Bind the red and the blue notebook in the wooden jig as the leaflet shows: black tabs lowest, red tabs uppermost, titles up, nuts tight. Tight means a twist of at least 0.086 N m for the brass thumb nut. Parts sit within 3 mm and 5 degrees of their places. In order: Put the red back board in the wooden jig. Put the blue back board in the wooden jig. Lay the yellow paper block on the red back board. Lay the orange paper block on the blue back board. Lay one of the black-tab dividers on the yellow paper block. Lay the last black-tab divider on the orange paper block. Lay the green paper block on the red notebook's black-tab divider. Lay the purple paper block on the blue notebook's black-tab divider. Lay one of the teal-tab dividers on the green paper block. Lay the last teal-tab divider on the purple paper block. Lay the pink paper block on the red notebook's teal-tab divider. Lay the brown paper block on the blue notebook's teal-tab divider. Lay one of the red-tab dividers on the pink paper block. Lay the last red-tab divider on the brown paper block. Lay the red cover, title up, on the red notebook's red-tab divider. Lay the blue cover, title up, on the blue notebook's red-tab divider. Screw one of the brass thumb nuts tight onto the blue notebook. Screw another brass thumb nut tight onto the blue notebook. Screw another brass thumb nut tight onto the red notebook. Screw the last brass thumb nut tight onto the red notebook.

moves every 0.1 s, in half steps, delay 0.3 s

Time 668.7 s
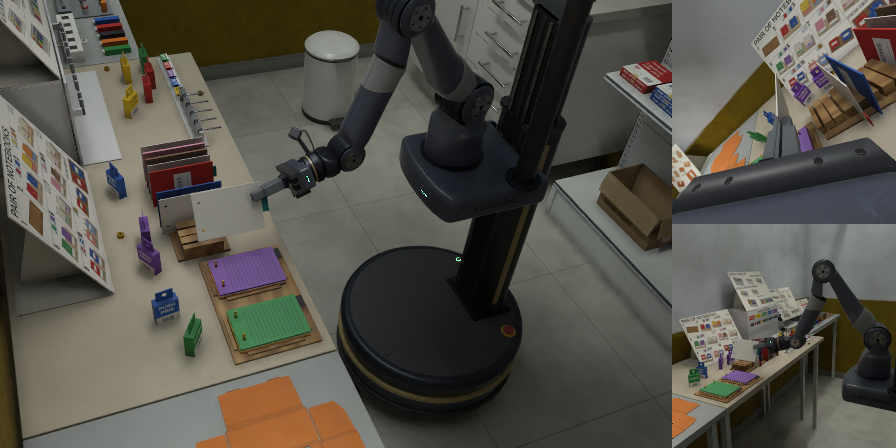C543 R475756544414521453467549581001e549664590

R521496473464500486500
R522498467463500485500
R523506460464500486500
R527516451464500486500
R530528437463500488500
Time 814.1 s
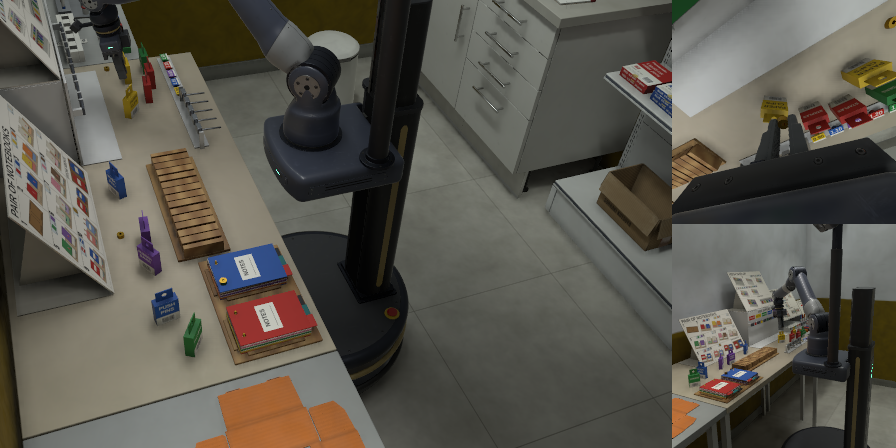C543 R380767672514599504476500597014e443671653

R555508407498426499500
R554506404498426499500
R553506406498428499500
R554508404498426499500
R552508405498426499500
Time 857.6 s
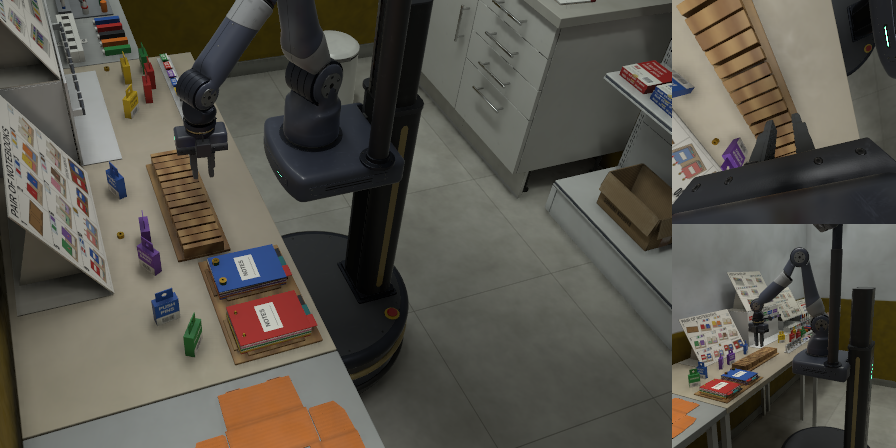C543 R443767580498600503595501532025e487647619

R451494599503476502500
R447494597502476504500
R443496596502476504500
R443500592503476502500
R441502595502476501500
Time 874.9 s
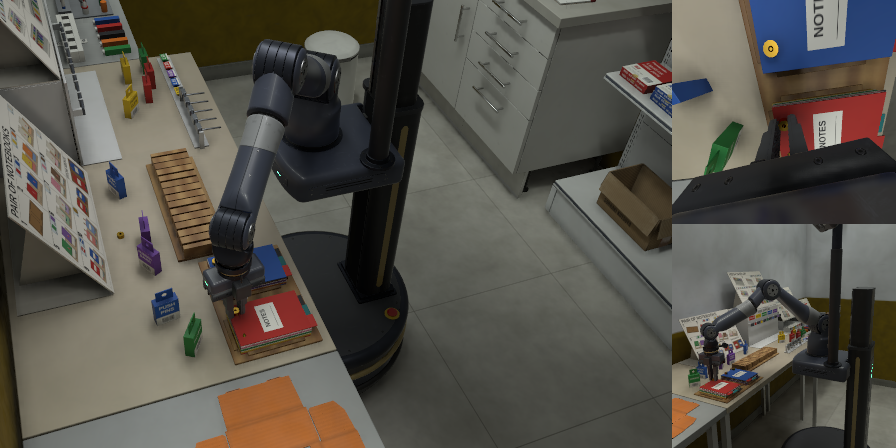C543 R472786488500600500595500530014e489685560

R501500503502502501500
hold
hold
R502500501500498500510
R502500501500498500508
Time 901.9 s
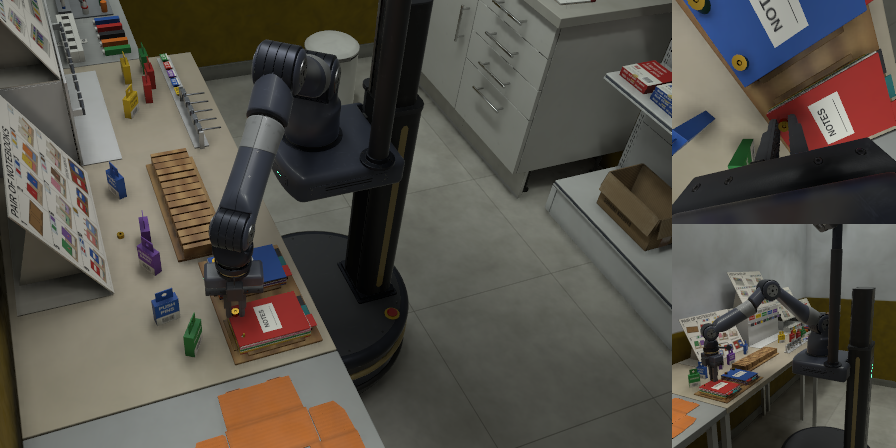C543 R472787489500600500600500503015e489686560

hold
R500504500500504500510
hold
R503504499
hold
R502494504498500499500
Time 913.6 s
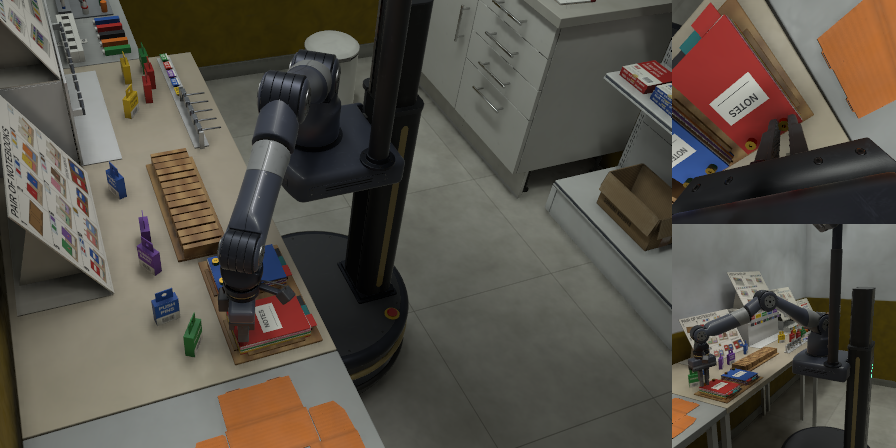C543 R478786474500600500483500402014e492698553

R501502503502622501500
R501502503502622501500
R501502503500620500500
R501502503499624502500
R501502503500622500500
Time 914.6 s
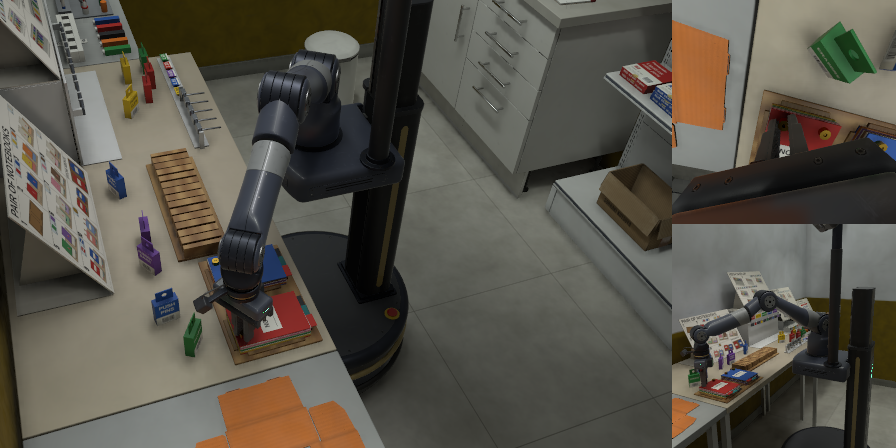C543 R478786474500600500426500567014e492698553

R501502503500622500500
R501502503502622501500
R501502503502622501500
R501502503499622502500
R501502503499622502500
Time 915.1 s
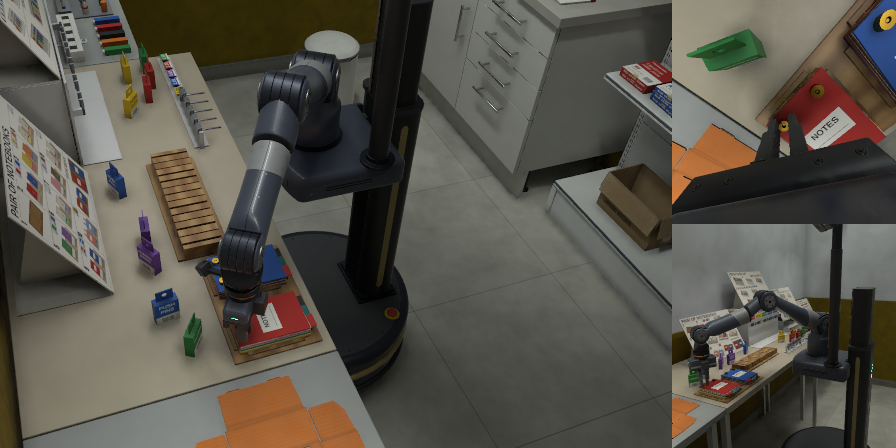C543 R478786475500600500529500596014e491698553

R501502503500612500500
R501502503500572500500
R501502503500528500500
hold
hold
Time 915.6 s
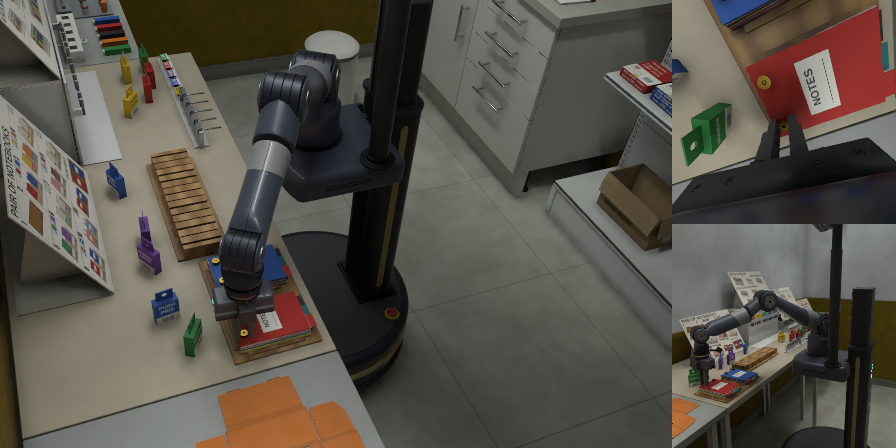C543 R478786475500600500598500519014e492698553

hold
R501502503500500500510
R501502503500500500508
hold
hold
R500498500500474500500
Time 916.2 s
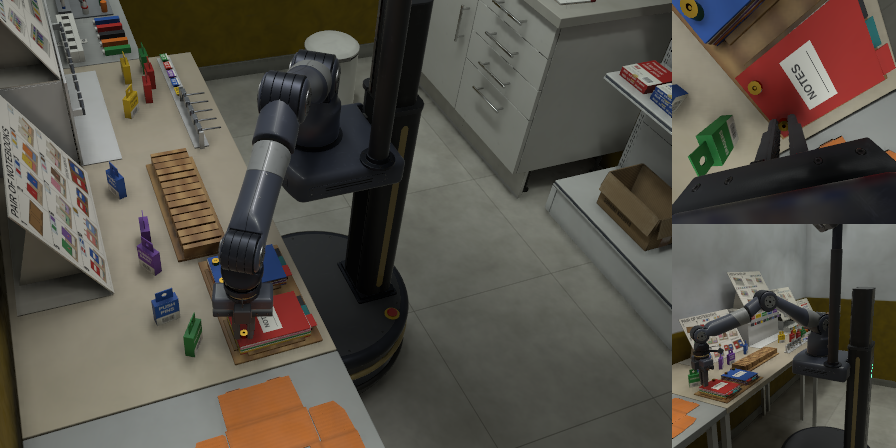C543 R478786475500600500600500506022e492698553

R500498500500426500500
R501498503500392500500
R501498503500382500500
R501498503500380500500
R501498503501378498500
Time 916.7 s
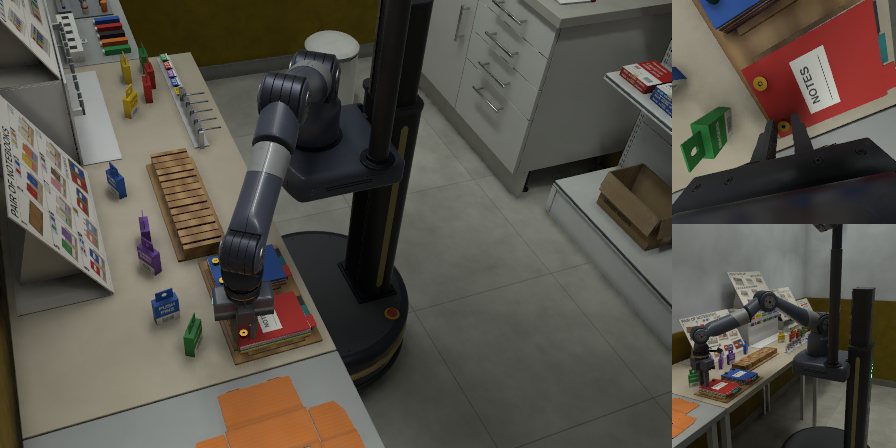C543 R478786474500600500595500531022e492698553

R501498503501380498500
R499498502498380499500
R501498503498380499500
R501498503500378500500
R502498501500378500500
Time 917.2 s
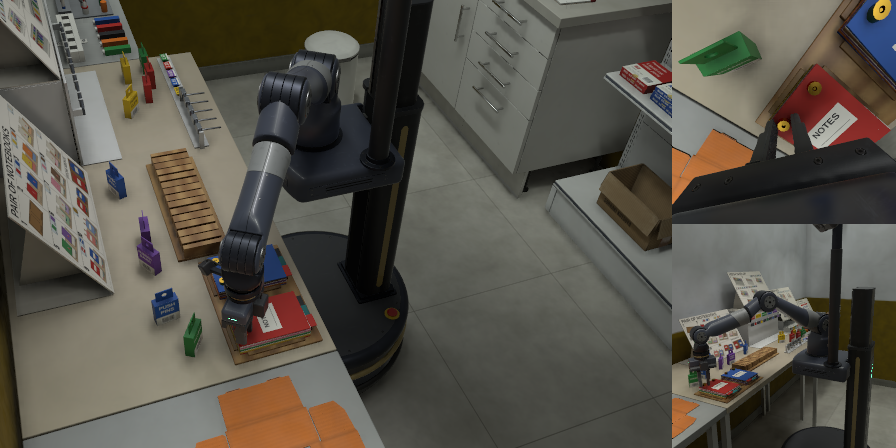C543 R478786474500600500503500600022e492698553

R500498500501380498500
R499498502501382498500
R501498503500380500500
R501496503500378500500
R501498503500382500500
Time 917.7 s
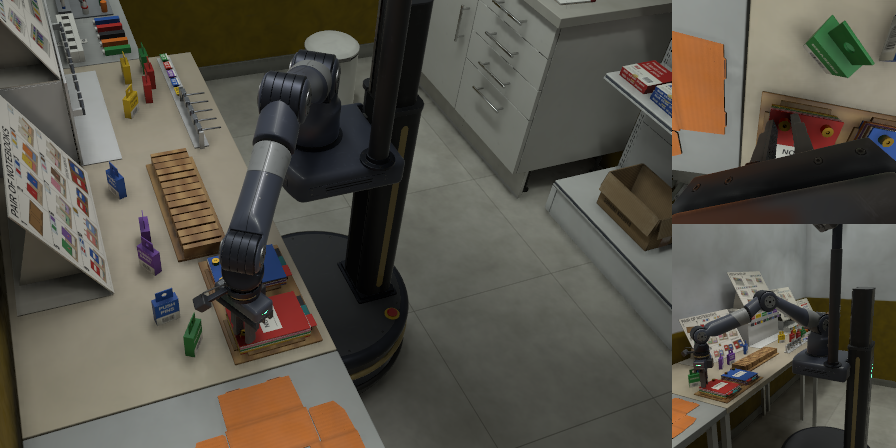C543 R478786474500600500417500556022e492698553

R501500503500380500500
R501498503498380499500
R501498503499378497500
R499498502500382500500
R499498502500382500500
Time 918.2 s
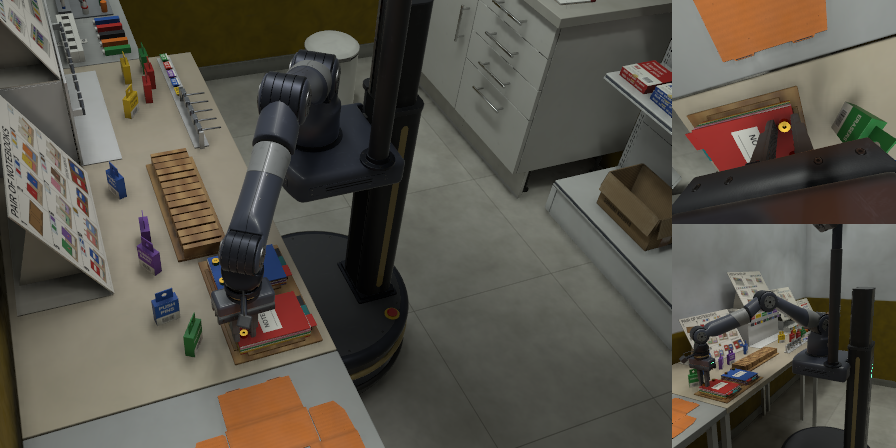C543 R478786474500600500414500450022e492698553

R501498503500380500500
R501498503500378500500
R501498503500380500500
R501498503500382500500
R501498503499382497500
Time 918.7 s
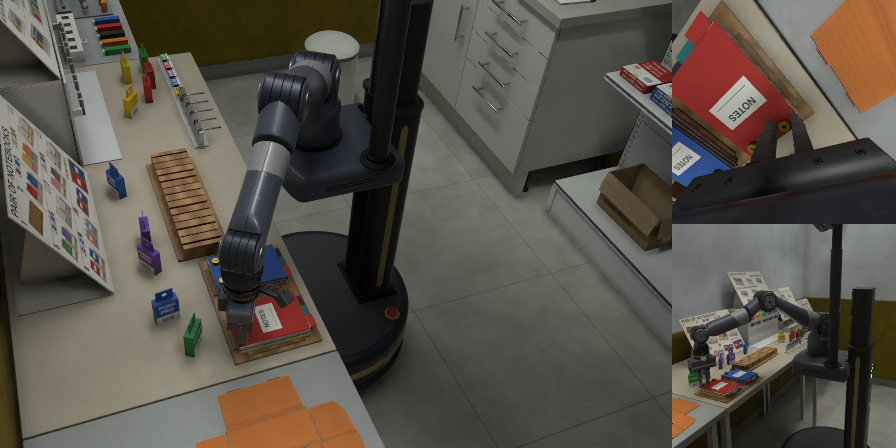C543 R478786475500600500520500402022e492698553

R502496501499408497478
R499498502500456500500
hold
hold
R501500503500526500500
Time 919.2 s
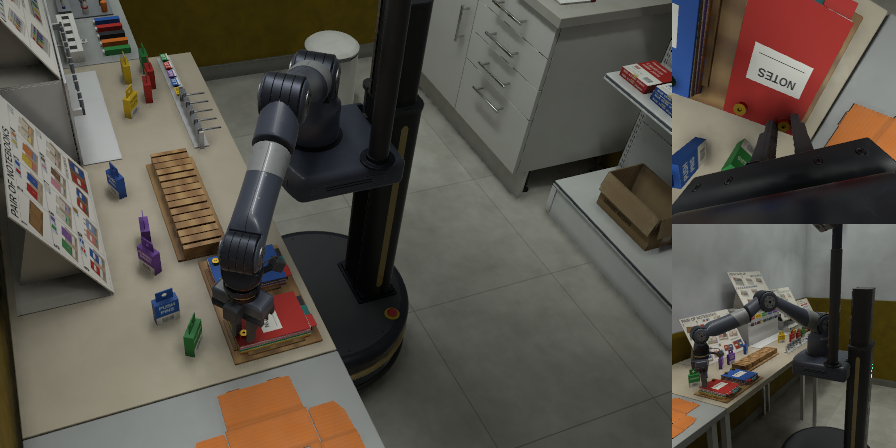C543 R478786474500600500592500461016e492698553

R501500503499574502500
R501500503499608502500
R501500503500618500500
R501500503502620501500
R501500503502620501500
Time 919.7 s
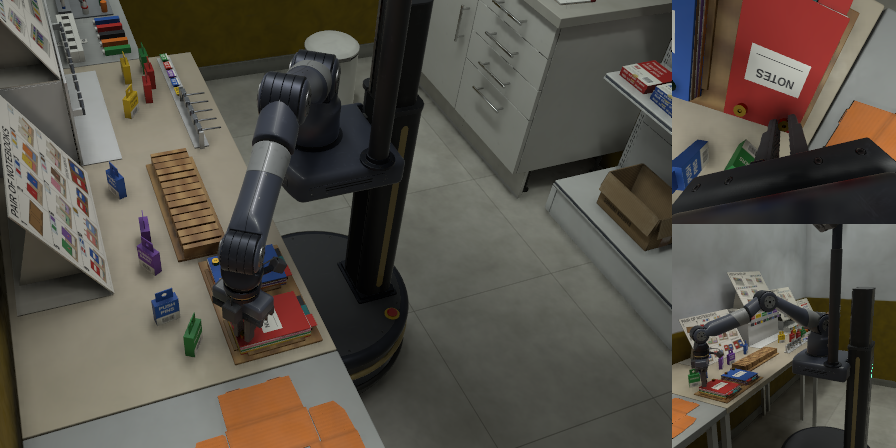C543 R478786474500600500580500440015e492698553

R501500503500620500500
R501500503500618500500
R501500503502620501500
R501500503502622501500
R501500503502622501500
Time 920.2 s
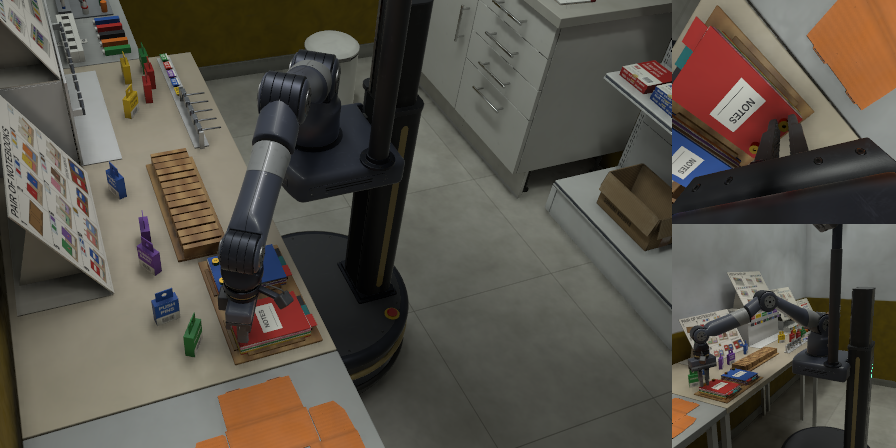C543 R478786474500600500481500402015e492698553

R501500503500620500500
R501500503500620500500
R501500503500620500500
R501500503502620501500
R501500503502620501500
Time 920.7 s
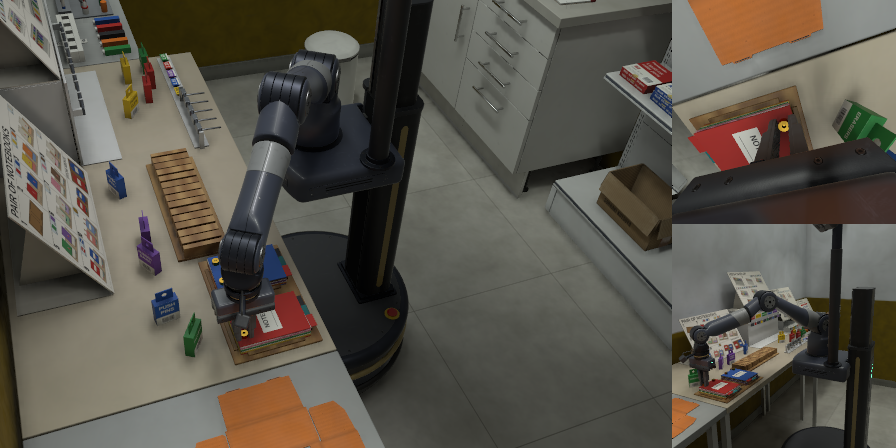C543 R478786474500600500401500485015e492698553

R501500503500618500500
R501500503499620502500
R501500503499622502500
R501500503500622500500
R501500503500620500500
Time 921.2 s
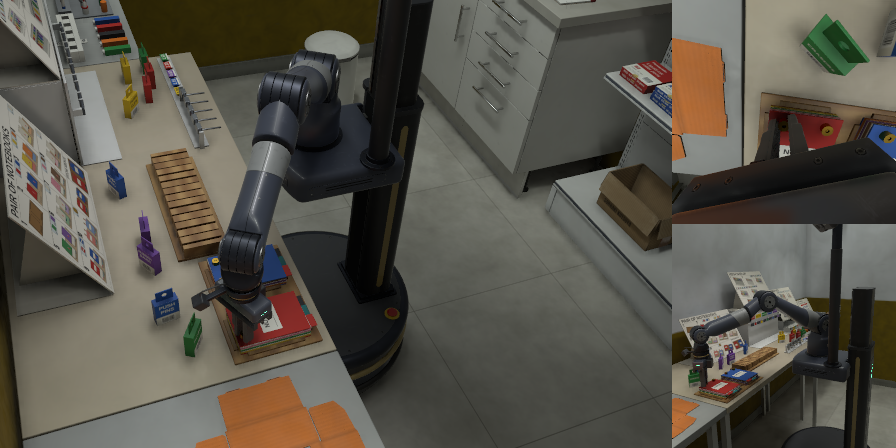C543 R478786474500600500443500582015e492698553

R501500503502620501500
R501500503502620501500
R501500503500622500500
R501500503499620502500
R501500503502618501500
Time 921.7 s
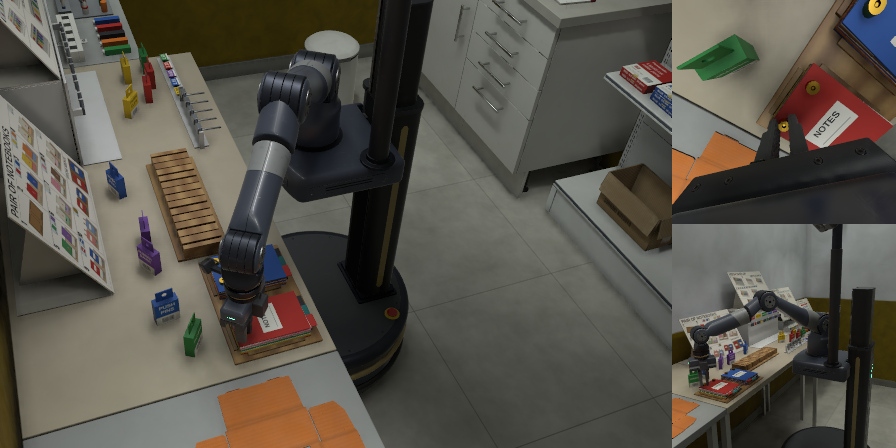C543 R478786474500600500550500587015e492698553

R501500503500594500500
R501500503500548500500
hold
hold
hold
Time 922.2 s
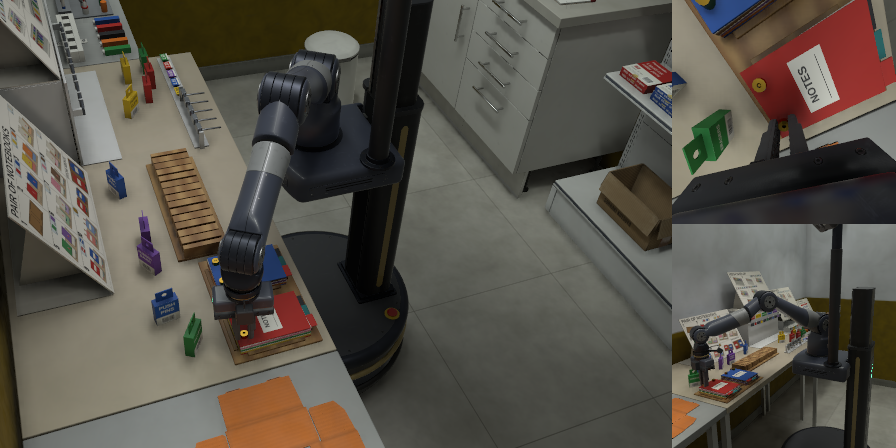C543 R478786475500600500600500508015e492698553

hold
R501500503500500500510
R501500503500500500507
hold
hold
R499498502500472500500
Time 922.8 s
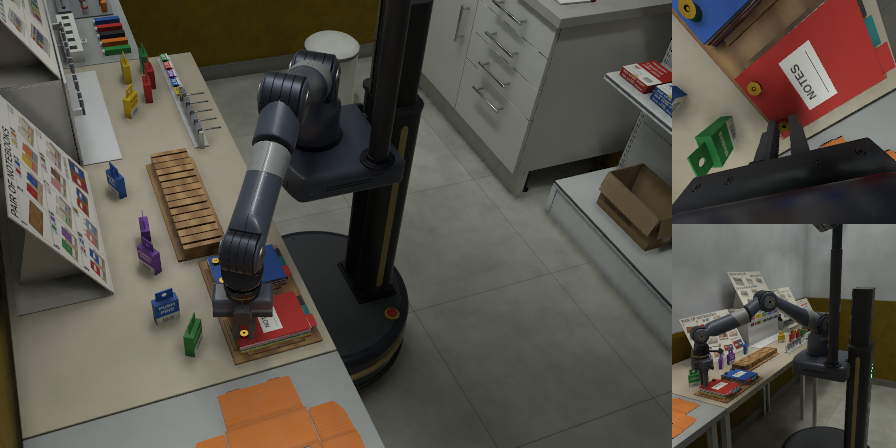C543 R478786475500600500600500505024e492698553

R499498502500424500500
R499498502500392500500
R502498501498384499500
R502498501498380499500
R501498503500380500500
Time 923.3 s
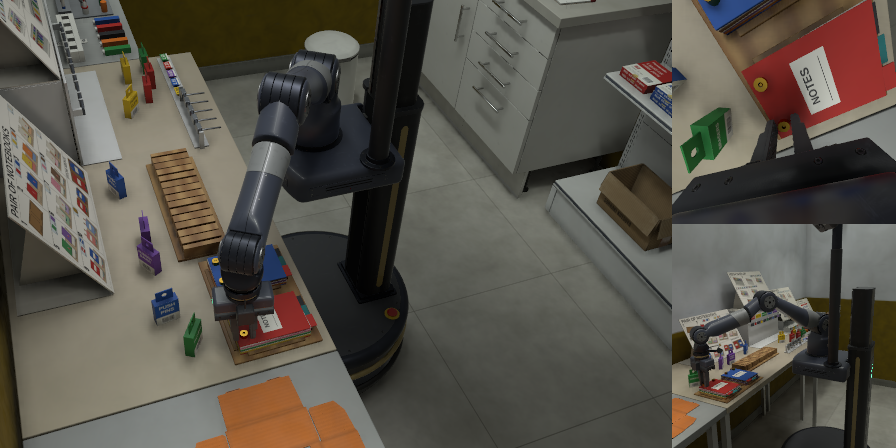C543 R478786475500600500595500531022e492698553

R501498503500380500500
R501498503500382500500
R499498502501380498500
R499498502501380498500
R499498502498380499500
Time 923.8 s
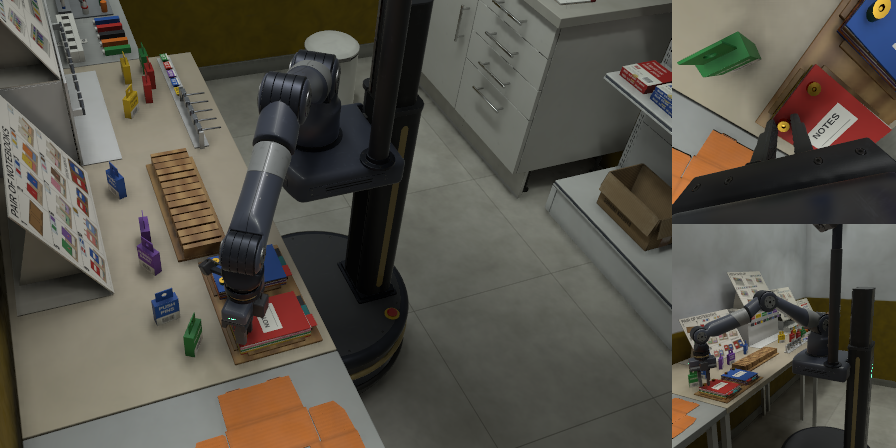C543 R478786475500600500503500600022e492698553

R501498503498378499500
R501498503500380500500
R501498503500382500500
R502498501500378500500
R502498501500380500500
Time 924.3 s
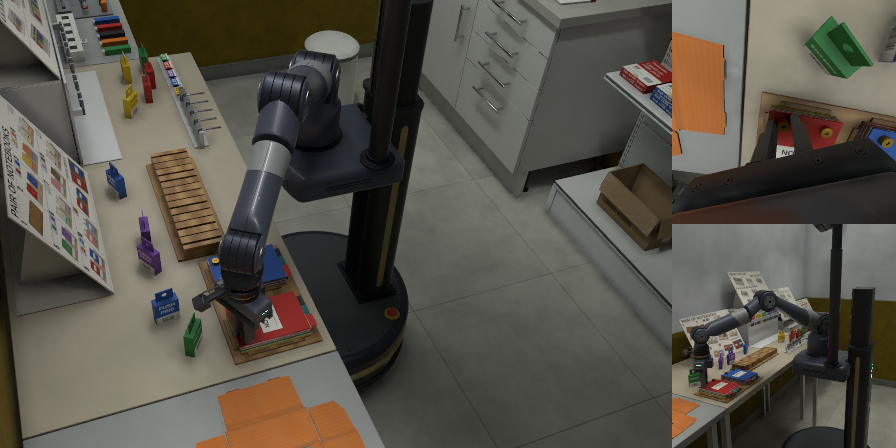C543 R478786475500600500417500555022e492698553

R501498503500380500500
R501498503501380498500
R499498502501380498500
R499500502500380500500
R501498503498380499500
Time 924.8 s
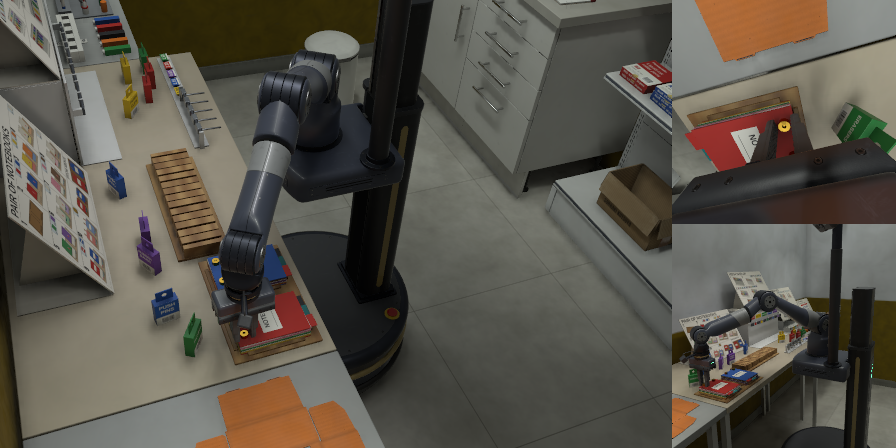C543 R478786475500600500420500440022e492698553

R502498504498378499500
R501498503500380500500
R499498502500378500500
R501498503500380500500
R501498503498380499500
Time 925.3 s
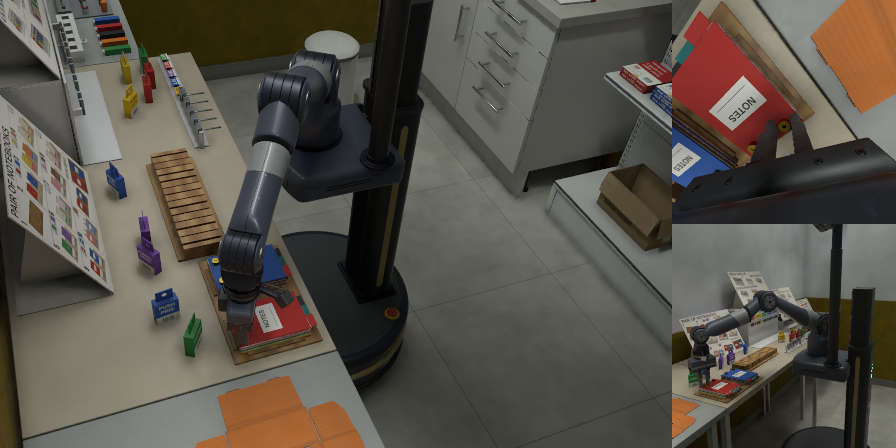C543 R478786475500600500508500400022e492698553

R502498501498408499478
R499498502500454500500
hold
hold
R501498503500528500500
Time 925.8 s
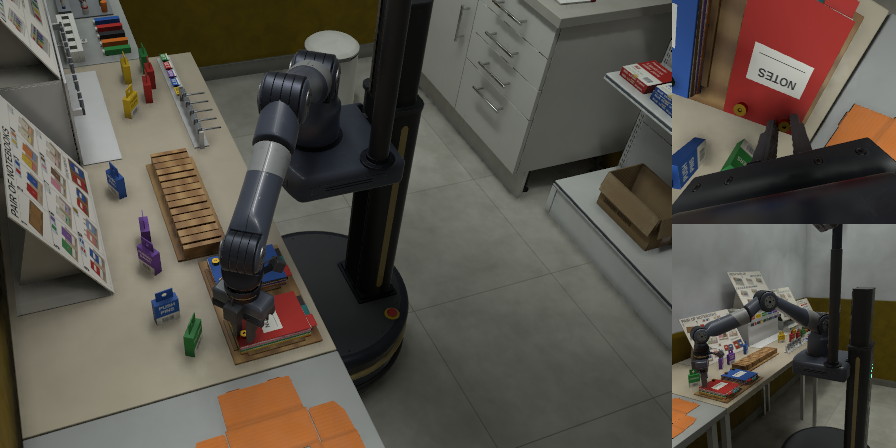C543 R478786475500600500591500458015e492698553

R501498503500574500500
R501498503500608500500
R499498502500618500500
R499498502502618501500
R501500503502622501500
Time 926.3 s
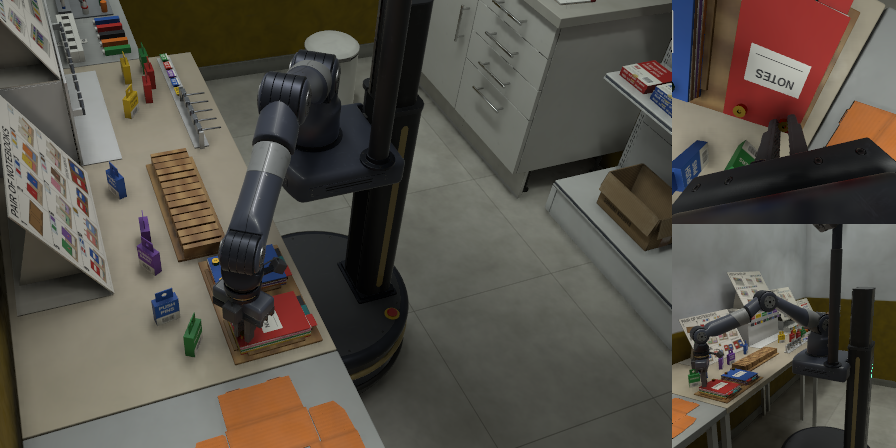C543 R478786474500600500580500440014e492698553

R501500503501622503500
R501500503502618501500
R501500503500620500500
R501500503500620500500
R501500503502620501500
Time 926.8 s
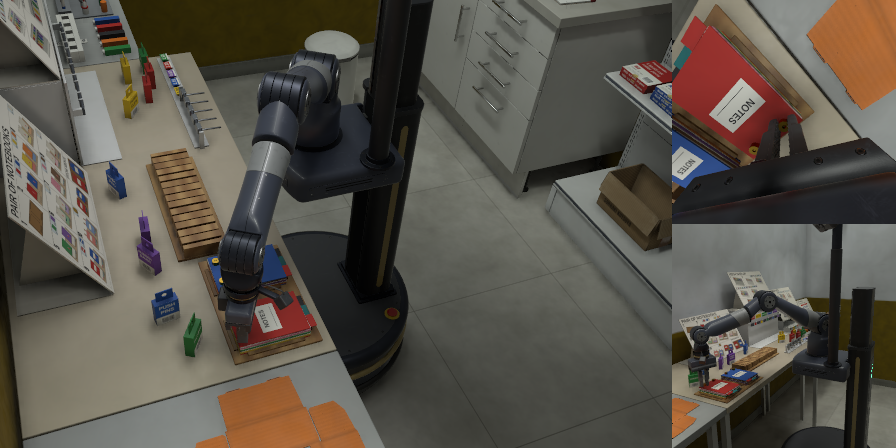C543 R478786474500600500481500402014e492698553

R501500503502618501500
R501500503500618500500
R501500503500620500500
R502500504500620500500
R502500504500620500500
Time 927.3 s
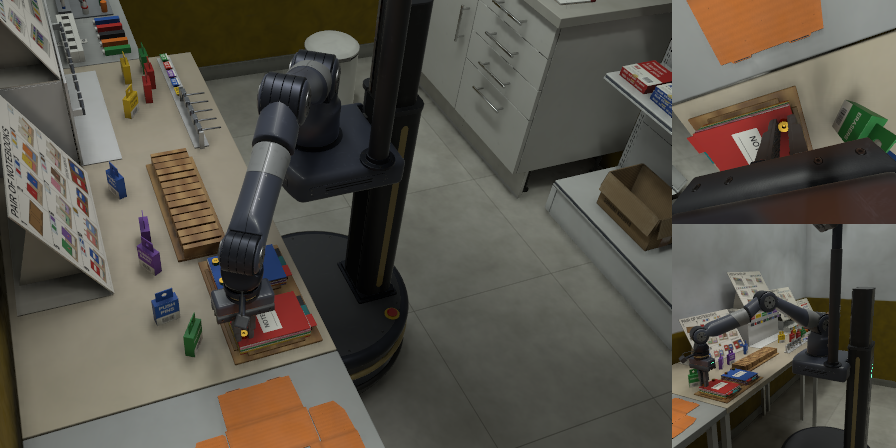C543 R478786474500600500403500474014e492698553

R501500503502622501500
R501500503502618501500
R501500503499620502500
R501500503499622502500
R501500503500620500500
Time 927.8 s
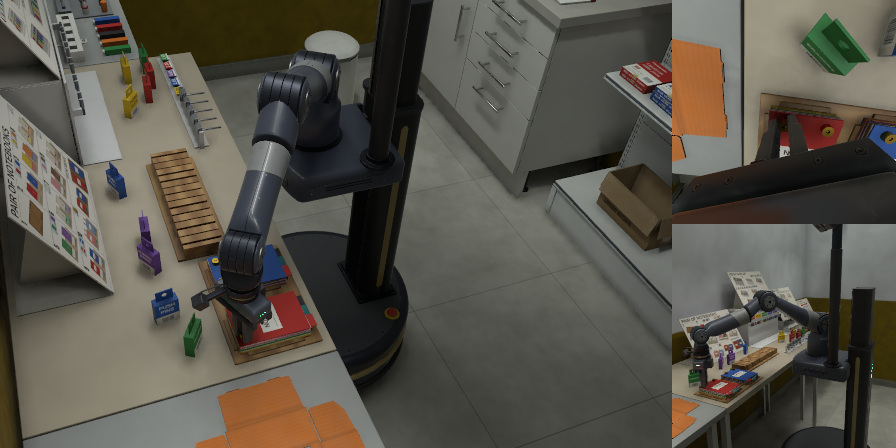C543 R478786474500600500444500583014e492698553

R501500503500620500500
R502500501502620501500
R502500501502622501500
R501500503500620500500
R501500503500620500500
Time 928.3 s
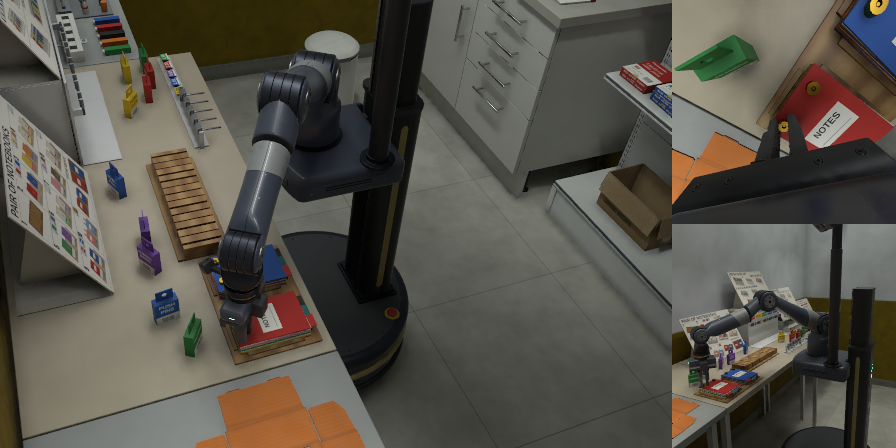C543 R478786475500600500550500586014e492698553

R501500503502592501500
R501500503502546501500
hold
hold
hold
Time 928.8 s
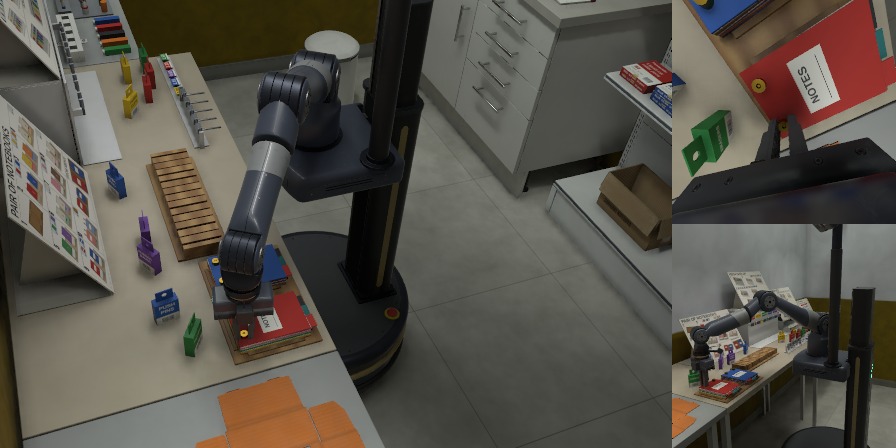C543 R478786475500600500599500511014e491698553

hold
R501500503500500500510
R501500503500500500508
hold
hold
R502500501500472500500
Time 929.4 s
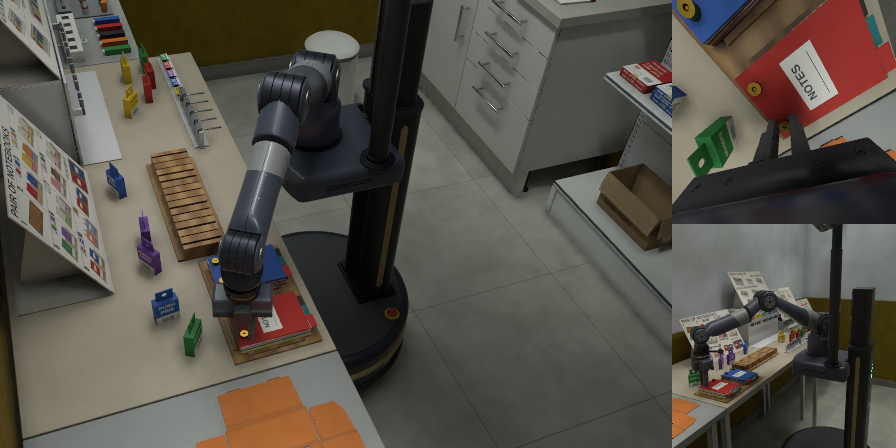C543 R478786475500600500600500505022e491698553

R502500501500424500500
R501500503500390500500
R500500504500380500500
R501500503500378500500
R501500503500380500500
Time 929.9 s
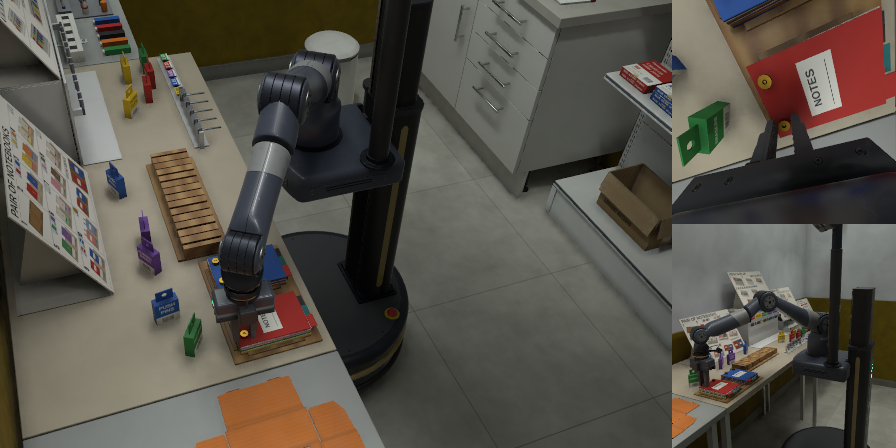C543 R478786474500600500592500540022e492698553

R502500501500378500500
R503500502501380498500
R503500502501380498500
R501500503501378498500
R502500504501380498500
